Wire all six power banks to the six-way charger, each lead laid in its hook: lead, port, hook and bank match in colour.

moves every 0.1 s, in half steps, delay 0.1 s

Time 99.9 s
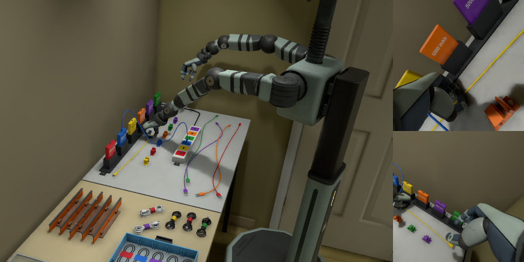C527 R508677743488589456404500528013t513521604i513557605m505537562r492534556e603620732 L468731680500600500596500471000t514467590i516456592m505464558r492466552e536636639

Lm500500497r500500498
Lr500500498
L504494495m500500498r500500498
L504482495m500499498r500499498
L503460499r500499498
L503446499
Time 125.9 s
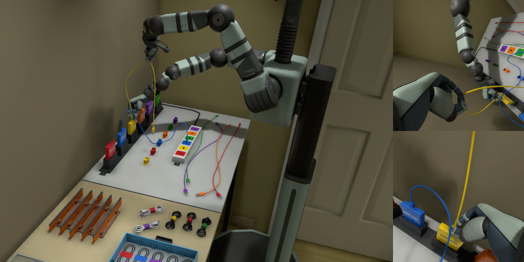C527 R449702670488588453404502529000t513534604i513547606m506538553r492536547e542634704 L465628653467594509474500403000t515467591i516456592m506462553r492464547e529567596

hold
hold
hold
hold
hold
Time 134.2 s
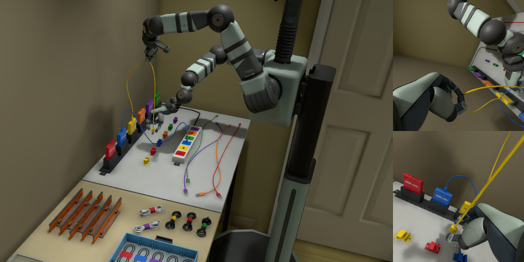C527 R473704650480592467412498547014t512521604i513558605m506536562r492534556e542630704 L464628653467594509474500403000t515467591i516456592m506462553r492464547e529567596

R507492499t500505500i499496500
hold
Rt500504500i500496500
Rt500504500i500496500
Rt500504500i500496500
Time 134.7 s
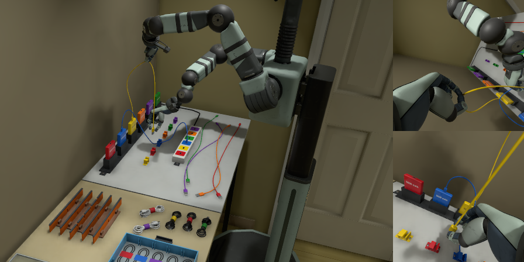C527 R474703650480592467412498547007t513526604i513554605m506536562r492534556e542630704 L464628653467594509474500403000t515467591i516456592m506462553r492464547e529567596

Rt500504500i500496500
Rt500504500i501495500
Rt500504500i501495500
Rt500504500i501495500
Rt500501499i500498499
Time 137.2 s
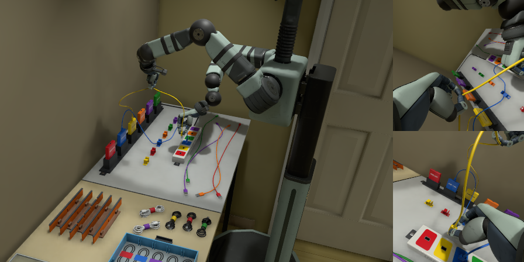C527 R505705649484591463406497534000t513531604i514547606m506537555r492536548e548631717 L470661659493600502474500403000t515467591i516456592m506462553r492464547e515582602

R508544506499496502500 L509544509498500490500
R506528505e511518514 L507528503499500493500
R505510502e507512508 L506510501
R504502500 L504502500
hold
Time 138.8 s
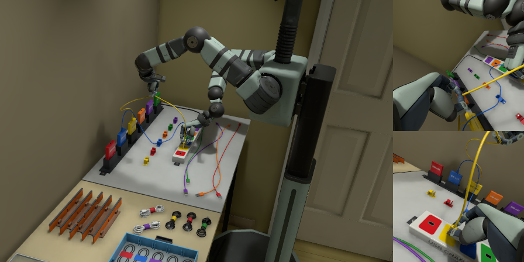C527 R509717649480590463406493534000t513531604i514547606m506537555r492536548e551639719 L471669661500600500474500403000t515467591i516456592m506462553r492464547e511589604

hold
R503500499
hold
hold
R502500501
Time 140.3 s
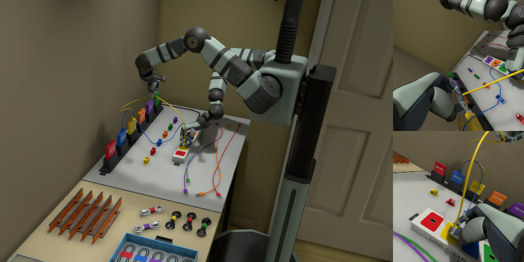C527 R509719649480590461405492529000t514533604i514546605m506537553r492536547e550637718 L471669661500600500474500403000t515467591i516456592m506462553r492464547e511589604

R504520500
R504522500501496498500t502525487i505475486r499501499
hold
R503508497501506498500
R503502497501514498500
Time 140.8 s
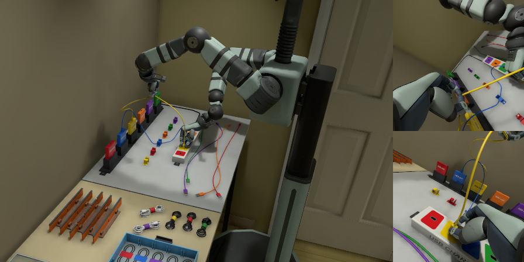C527 R509721649481590461404492527000t514533604i514546605m506537553r491536546e550637718 L471669661500600500474500403000t515467591i516456592m506462553r492464547e511589604

R503500499501512498500
R503500499
R503500499
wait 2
R503498499t502514495i503486494
R504496500t501500500i500499500
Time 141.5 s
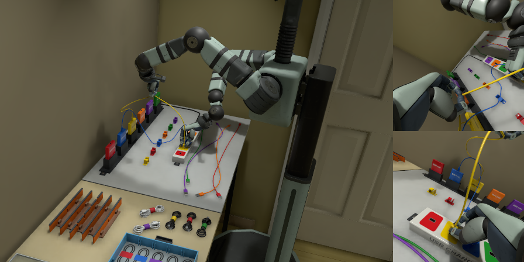C527 R509720649480590462406493534000t513533604i514546605m506537553r491537546e550639718 L471669660500600500474500403000t515467591i516456592m506462553r492464547e511589604

R504494500500502500500t500499500i499500500
Ri497500500
R504496502t499499500i499500499
R505490504t500499500
R506480511t500495500i500503499
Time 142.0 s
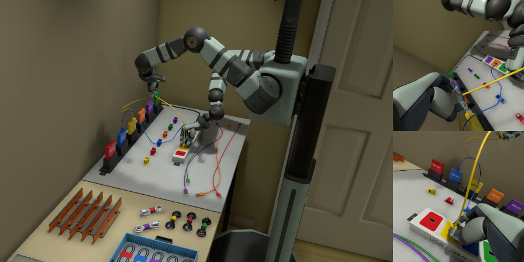C527 R509720649479590462406493534000t513531604i513549606m506537553r491537546e550640718 L471669660500600500474500403000t515467591i516456592m506462553r492464547e511589604

R507468518502498501500t500491500i500508499m500498503r500499504
R506458520504492502500i500509499m500499506r501497505
R503452517507486503500i500506500m500499505r501498507e515462524
R500448511514480504500m499500505r500499506
R497444507517472506500t500498501m499501504
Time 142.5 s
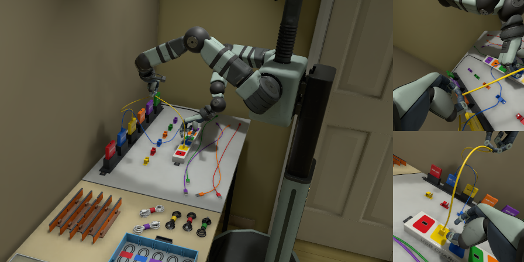C527 R510711654480591464405491529012t513523604i513558605m506536558r492534552e554633724 L471669661500600500474500403000t515467591i516456592m506462553r492464547e511589604

R496442505517470506500i500499500
R496440505517470506500
R496440505519470506500m500500501
R496440505519470506500
R496442505517468506500
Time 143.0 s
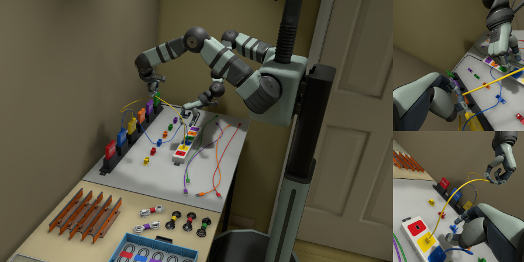C527 R509695656484595475401483500014t513521605i513558605m505537562r491534555e556616726 L471669661500600500474500403000t515467591i516456592m506462553r492464547e511589604

R496442505517468506500e527458514
R496442505517470506500
R494442504517470506500
R491448500517470506500
R486454498516470507500
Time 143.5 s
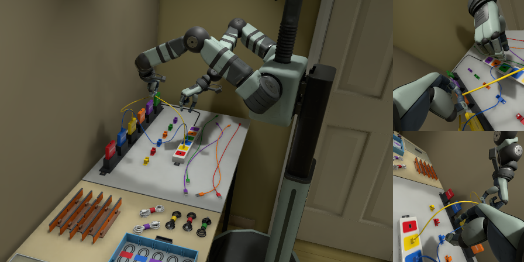C527 R507679658484598487407481468014t513520605i513558605m505536562r491534555e563603729 L471669661500600500474500403000t515467591i516456592m506462553r492464547e511589604

R478460495518470508500
R475464491519470506500
R471470487517470506500
R465474484517470506500
R463478484517470506500
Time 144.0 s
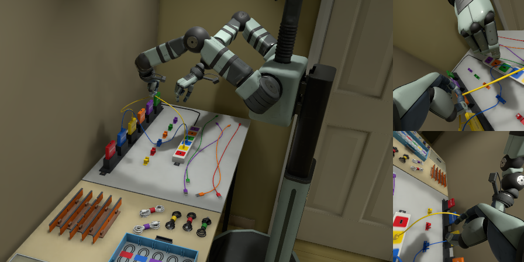C527 R500669657481598498422484440014t513520605i513558605m505536562r491534555e564595725 L471669661500600500474500403000t515467591i516456592m506462553r492464547e511589604

R462480483516470507500
R465490484516470507500e475502473
R469500486517470506500e473506473
R473514488517470506500e473510473
R476524489516472507500
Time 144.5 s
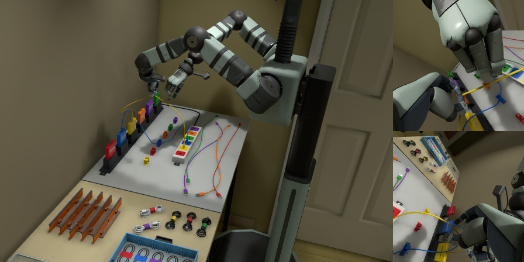C527 R490665653474596508443492418014t513520605i513558605m505536562r491534555e558593718 L471669661500600500474500403000t515467591i516456592m506462553r492464547e511589604

R486524492513478506500
R495520496509486504500
R501512498505492502500
R502504501502496501500
hold
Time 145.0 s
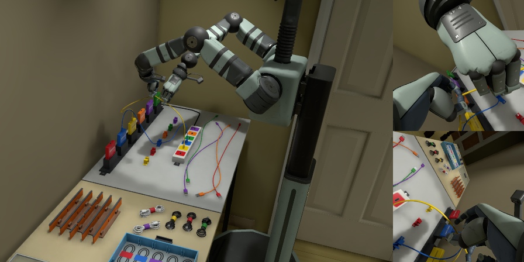C527 R486671651469594514459500409014t513520605i513558605m505536562r491534555e554595713 L471669660500600500474500403000t515467591i516456592m506462553r492464547e511589604

R504500502
hold
R503500499
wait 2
R502496496t500503499
R501496494t500507499i499497500
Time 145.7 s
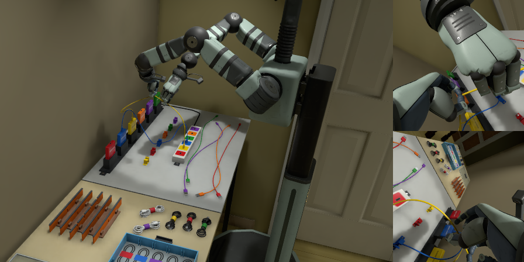C527 R486671652469594513460500408014t513520605i513558605m505536562r491534555e554595713 L471669661500600500474500403000t515467591i516456592m506462553r492464547e511589604

Rt500506500
Rt500504500i500497500
R503498499t500504500i500496500
Rt500504500
Rt500504500i500496500
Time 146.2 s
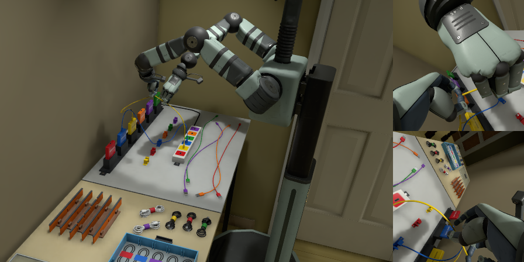C527 R485671651469594513460500408006t513527605i513554605m505536562r491534555e553595713 L471669660500600500474500403000t515467591i516456592m506462553r492464547e511589604

Rt500504500i501496500
Rt500504500i501496500
Rt499504500i500496500
Rt500505500i500496500
Rt500505500i500496500
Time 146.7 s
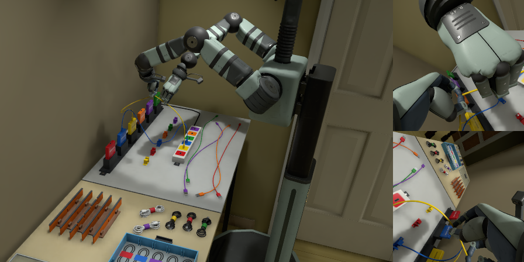C527 R486671651469594513460500408000t513533605i514549605m505536562r491534555e553595713 L471669660500600500474500403000t515467591i516456592m506462553r492464547e511589604

Rt500506500i501495500
Rt500507499i501494499
Ri501493499
Ri500495499
Rt501511497i501491497r500500499
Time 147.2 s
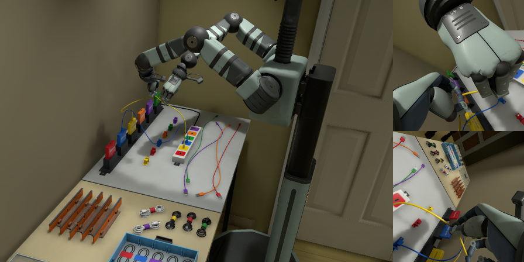C527 R486671651469594513460500408000t512535606i513547606m505536562r491534555e553595713 L471669660500600500474500403000t515467591i516456592m506462553r492464547e511589604

R502500496t501516495i502487495m500500497r500500497 L502500495
R496506474500496500500t502519494i503484494 L497508472
R492512450500492500500i503484494 L489518447
R491516437500492500500m500500497r500500498 L486522434
R490516434500492500500r500500498 L486522434
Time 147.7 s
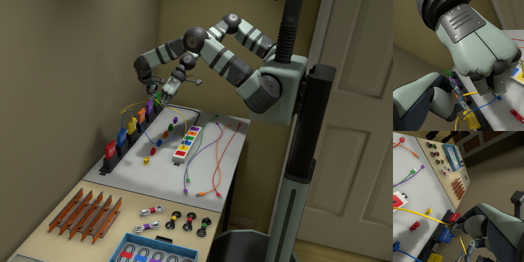C527 R484672646468594512462500407000t514536605i515547607m505537560r491534553e551596709 L470671655500600500474500403000t515467591i516456592m506462553r492464547e510589601

R490516439500492500500r500500498 L487522437
R493518442500492500500m500500497r500500498 L488522440
R494520449500492500500r500501498e476530461 L489524442
R494526454500492500500r500501498 L487528446
R497534463m501500498r500501498 L490532454
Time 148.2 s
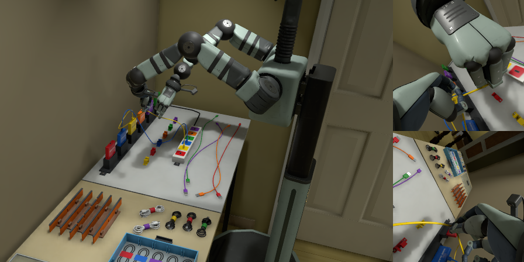C527 R481678629468594511469500405000t514536605i515547607m505537557r491534550e543601696 L465678637500600500474500403000t515467591i516456592m506462553r492464547e506592594

R498540471499496502500m501500498 L493538462
R499546482m500500498r500501499 L495546472500502500500
R500550489m500500498r500501499 L497552481
R502556496500498500500m500500498 L500558491
R503560499m500500498 L503564497
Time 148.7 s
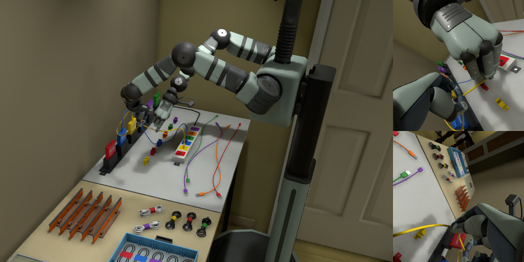C527 R479690622467594509472500404000t514536605i515547607m505538555r491536547e539610689 L462690627500600500473500404000t515467591i516456592m506462553r492464547e501600589

R504562502 L504566500
R504562502 L504566500
R504562502e494552493 L504568500
R504560502e495554491 L504566502
R502558501 L504562502
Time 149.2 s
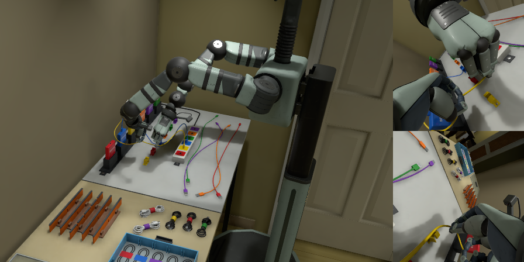C527 R479707622467594509473500404000t514536605i515547607m505538553r491536547e537622687 L462708627500600500473500404000t515467591i516456592m506462553r492464547e498614590

R502550501 L504556500
R504532502 L504536500
R504514502 L504514502
L504502502
R504500502
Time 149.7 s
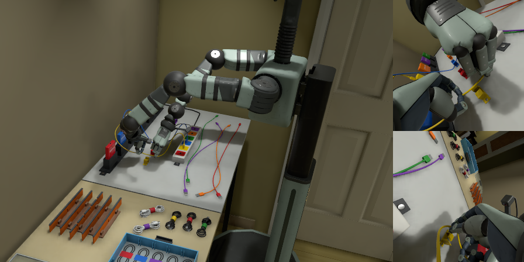C527 R479719622467594509473500404000t514536605i515547607m505538553r491536547e537630684 L462721627500600500473501404000t515467591i516456592m506462553r492464547e497626589

hold
R502498501
hold
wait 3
R503498503
hold
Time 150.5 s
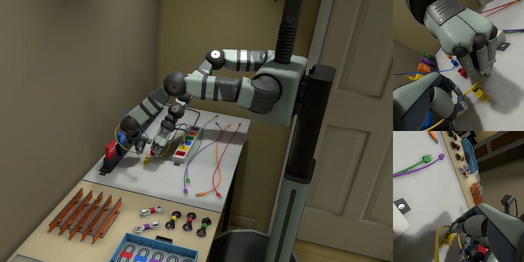C527 R479719622467594509473500404000t514536605i515547607m505538553r491536547e537630684 L462721627500600500473500404000t515467591i516456592m506462553r492464547e497626589

hold
hold
R506510507499502502500 L505510509
R508522510 L507522514
R508526510 L508524512
R506522505 L506518507
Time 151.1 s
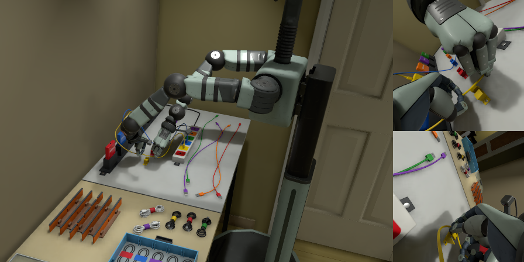C527 R480721623467594509472500404000t514536605i515547607m505538553r491536547e537632685 L463724628500600500473500404000t515467591i516456592m506462553r492464547e497628590

R504518500 L504518502
R503516497 L503518499
R502514495 L502514496
R502510490 L499508493
R500502489 L499502488
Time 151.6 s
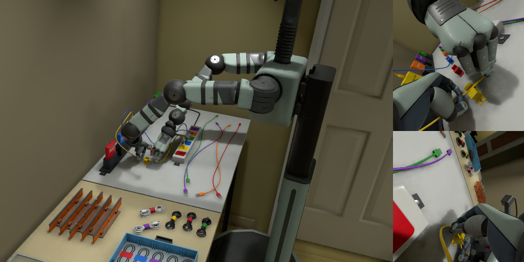C527 R480727623467594509472500404000t514537605i515547607m505538553r491536547e537636684 L463729629500600500473500404000t515467590i516456592m506462553r492464547e497634590

R499498487 L499498487
hold
R503498497 L503498497
hold
hold
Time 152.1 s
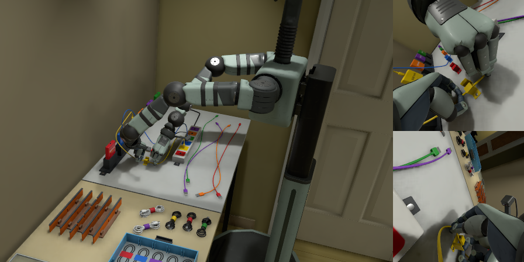C527 R479727621467594509472500404000t514537605i515547607m505538553r491536547e537637681 L462730626500600500473501404000t515467590i516456592m506462553r492464547e497635588

hold
hold
R504498502t500513495i501487495 L503496503t501495497i501504497m500501501
R505498504t499498500i499501499m500498503r500499503 L505498504t499505501i499493500m500501504r500501503
R504498506t499481500i498516499m500499507r501498506 L506498507t498517501i497480500m500502507r500501504
R504498506t500480499i498521499m500501507r500499505 L506498507t497522501i497477500m500500505r500503506
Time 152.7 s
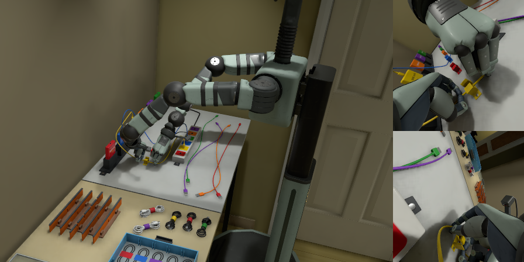C527 R480727621467594509473500404000t513535606i514548606m505537555r491535549e537637682 L462730627500600500473501404000t514469591i516453591m506463555r492465549e497635588

R504498506t500476498i499519499m500500506r500499505 L504498506t499517500i498483500m500500505r500501506
R504498506t500486498i499509499r500499504 L505498504t499509499m500500504
R504498506 L505498504
R503498508t500498500 L505498504t500501500
L506498505
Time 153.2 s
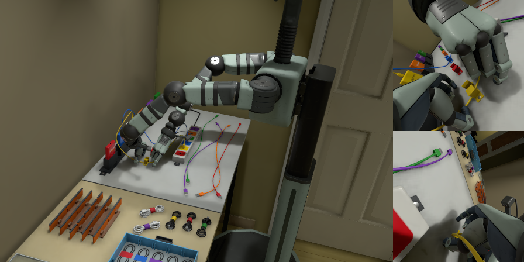C527 R480727622467594509473500404029t513511604i512568605m505536562r492533556e537637683 L462730628500600500473501404028t512489591i513432592m506464562r492466555e497635589

R504498506 L506498505t501500500
R504498506 L504498506
R504498506 L504496506
R505492504e501502507 L506486507
R504482506e500498511 L506474507
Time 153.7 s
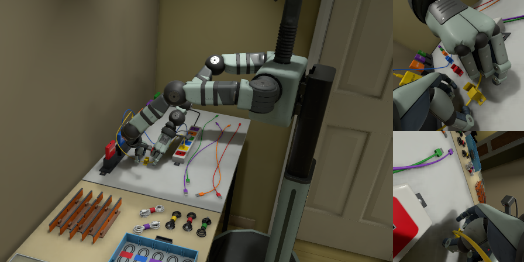C527 R480727624467594509472500404029t513510604i512568605m505536562r492533556e537636684 L463729629500600500473501404028t513489591i513432592m506464562r492466555e497634590

R506474507 L506464507
R506466507 L504456506
R506452505 L500440504
R505436502 L499428502
R507428499 L501422498
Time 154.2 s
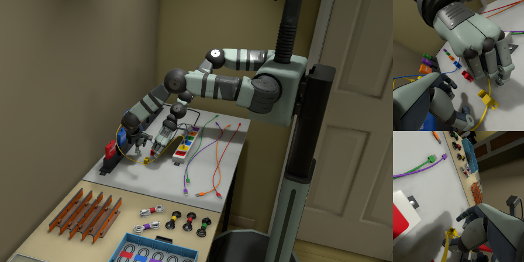C527 R481718625467594509472500404029t513510604i512568605m505536562r492533556e537630688 L463717631500600500473500404028t513489591i513432592m506464562r492466555e497624592

R509426500 L502420495
R509424500 L505420489
R509422500501500498500e508452512 L506422483
R512420499 L509422475
R513420499 L510420472
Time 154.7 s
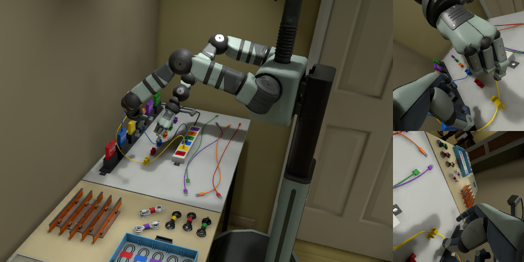C527 R482697624467594509472500404029t513510604i512568605m505536562r492533556e539615692 L463696627500600500473500404028t513489591i513432592m506464562r492466555e500605590

R513420499 L510420472
R513418499 L509420471
R513418499 L510420472
R512424499 L510426472
R508454501 L507454484
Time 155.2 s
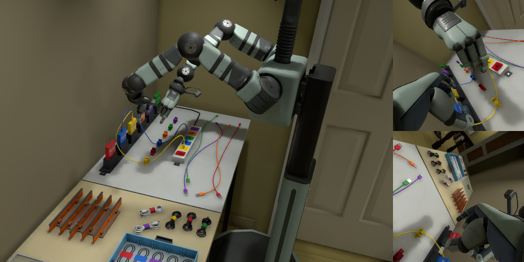C527 R485675624467594509472500404029t513510604i512568605m505536562r492533556e543599694 L465674619500600500473500404028t513489591i513432592m506464562r492466555e506589585

R504484500
hold
hold
hold
hold
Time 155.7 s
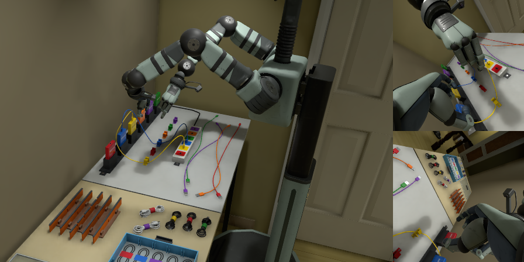C527 R485671624467594509472500404029t513510604i512568605m505536562r492533556e545595694 L465671618500600500473500404028t513489591i513432592m506464562r492466555e508586583

hold
R504500502 L504496502
R504500502
Re497510503
hold
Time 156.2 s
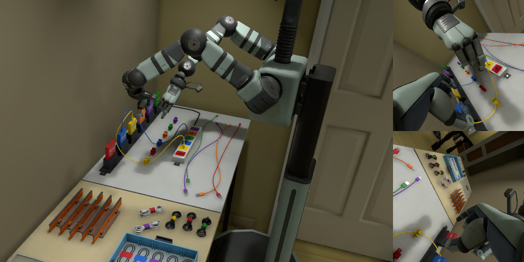C527 R486671624467594509472500404029t513510604i512568605m505536562r492533556e545596694 L465670618500600500473500404028t513489591i513432592m506464562r492466555e508585583

hold
Ri500501500
Rt500495501i500506501
Rt500488501i500514501
Rt500483499i500517499
Rt500484498i501513498
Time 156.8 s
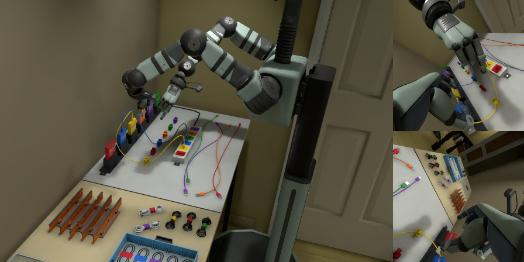C527 R486671624467594509472500404043t513502605i512579606m505536562r492533556e545596695 L465670618500600500473500404028t513489591i513432592m506464562r492466555e508585583

Rt500490498
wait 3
Li500499501
Lt501504506i499495507
Lt501511512i499487512
Lt501517512i500484511
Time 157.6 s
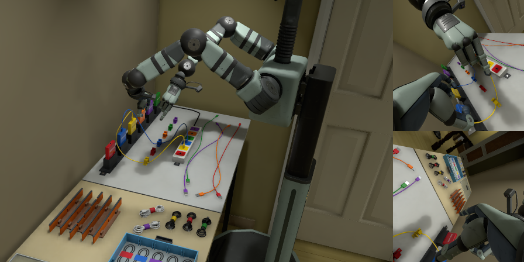C527 R486671624467594509472500404060t513489603i513589604m505536562r492533556e545596695 L465670618500600500473500404030t513490592i513430594m506464562r492466555e508585583

Lt500516506i501488505
Lt499511501i501493500
hold
hold
hold
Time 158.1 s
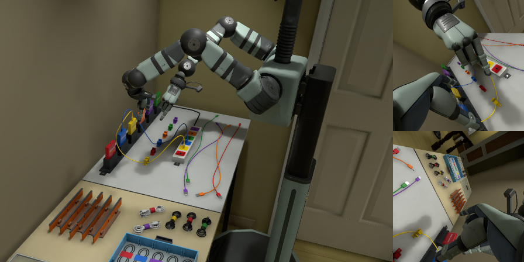C527 R486671624467594509472500404060t513489603i513589604m505536562r492533556e545596695 L465670618500600500473500404059t513510603i513413604m506464562r492466555e508585583

Lt499500500 B497497500
B488489500
B476478500
L515492505 B468469500
B466467500
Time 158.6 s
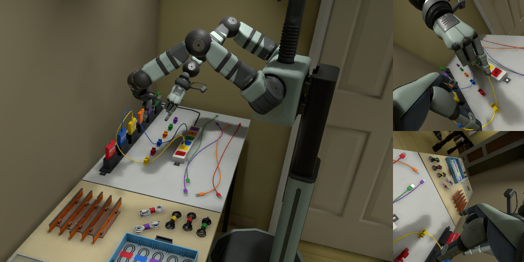C527 R494672626468594510472500404060t513489603i513589604m505536562r492533556e552596697 L473671620501600500473501404060t513510603i513412604m506464562r492466555e515585586

B469471501
B478479501
hold
hold
hold
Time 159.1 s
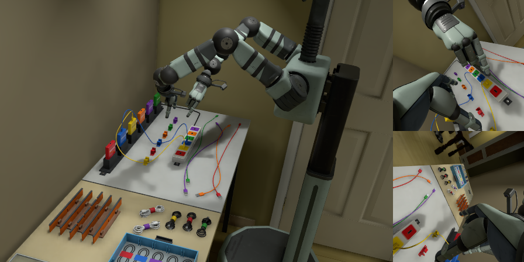C527 R511671634467594509473500404061t513489603i513589604m505536562r492533556e569597704 L491670627500600500473500404060t513510603i513412604m506464562r492466555e532586592

hold
hold
hold
hold
hold
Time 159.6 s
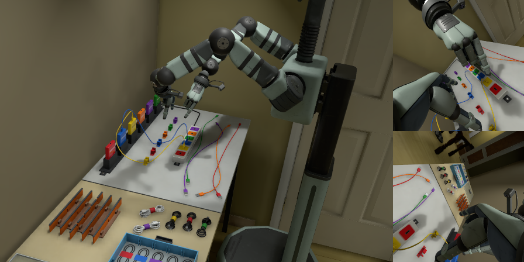C527 R510671633467594509473500404061t513489603i513589604m505536562r492533556e568596704 L489670627500600500473500404060t512510603i513412604m506464562r492466555e532585592

hold
hold
R519500506496516498500t500502501i500498501 L508498493502486496500t500499501i500502501
R535502514494530495500t500505501i500495501 L513498486503472493500t500495501i500505501
R539504515492536494500t500508501i499492500 L514500482506466492500t500492501i500508501
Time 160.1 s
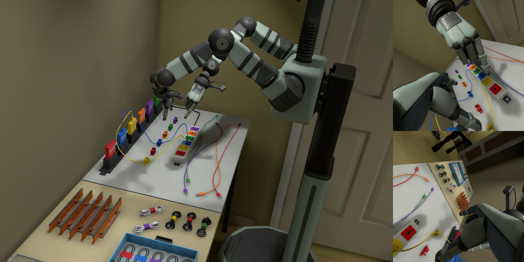C527 R511672633469595510465499406059t513490603i513587604m505536562r492533556e569596704 L489671625502600501481501402058t513509604i513413605m506464562r492466555e532585591

R535506514492536494500t500510497i499491495 L511502481507466490500t500490501i500510500
R534508513492536494500t500510494i500491491 L509504480505466489500t500489500i500510500
R534508513492536494500i500491488 L509504480504466491500t500489500i500510500
R535506516492536494500i501491491 L510504483504468491500t500489500i500510500
R537506516494536495500i501491495e501498498 L512502483506468492500t500489500i500511500
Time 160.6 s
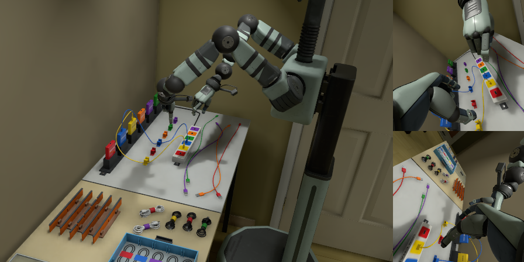C527 R521674637479597511435494424032t516509604i513571594m505536562r492533556e570594707 L491672620510599509513507401035t513494605i513429605m506464562r492466555e534581586

R537506515494536495500t499496490i501490498 L513502482506466492500t500490500i500511500
R538508513493536492500t499499488i501490500 L511500481505466489500t500491500i500505500
R535506514493536492500t500505491i501490500 L511502481505466489500t500493500i500505500
R535506516492536494500t500508494i500495500 L511504481506466492500t501494499i501510498m500500499r500500499
R537508516492536494500t501510497i501495500 L510502483504468491500t500501500i500502500m499500500r500501500
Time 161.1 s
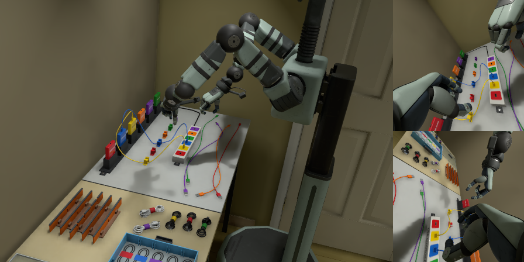C527 R530676641488599510413494450025t513509592i514556592m505536562r492533556e571592704 L494673615515597518545510411015t513480605i513441605m506464562r492466555e537579580

R537508516492536494500t501510499 L510502483504468491500t499500500i500501500r500501500
R535506516492536494500t501510500i500498500 L513502482506466492500t499500500i499497500r500500501
R535508514492536494500t501510500 L513502482507466490500t500499500
R534514513494534495500t500502499i501495498m500500499r500500499e493502471 L511502481505468489500
R530522511495530496500t500497500i500499500m500500501r500501500 L511504481504468491500
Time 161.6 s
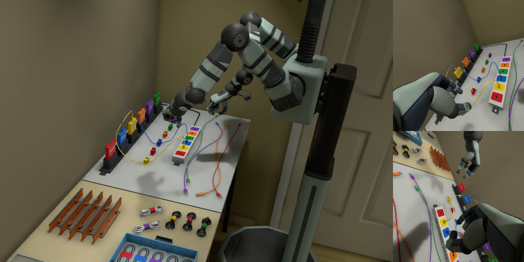C527 R540679644495600504402496482008t514524591i515553592m505536562r492533556e571589697 L496674610517594529571509430013t512479604i513443605m505464562r492466556e540576575

R526532511495524496500t500499500i500501500m500500501 L510504483504466491500i500499501
R522538510495520496500t500503500 L510502483504466491500
R516548507495516496500 L512502483504468491500
R513558506496512498500t501506498i501494498m500500499r500500499 L513502482507468490500
R509566504t501501500i500500501r500499500 L511502481507466490500
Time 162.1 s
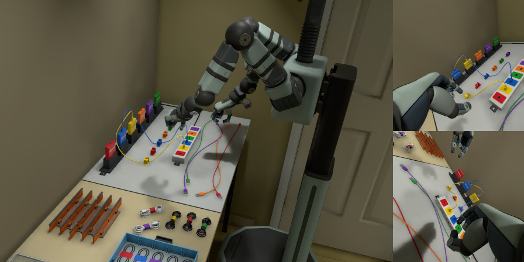C527 R545690647500600500400500502007t514525590i515553591m505536563r492534556e567594690 L498675605515591538590504456014t513479604i513442606m505464562r492466556e543574572

R506572501500502500500e477560479 L512502483504468491500
R504576500500502500500t500499501i499503501e475572491 L509502491502480495500
R502576501m500500501e478586501
R501574503e484586512
R502566501e490584517
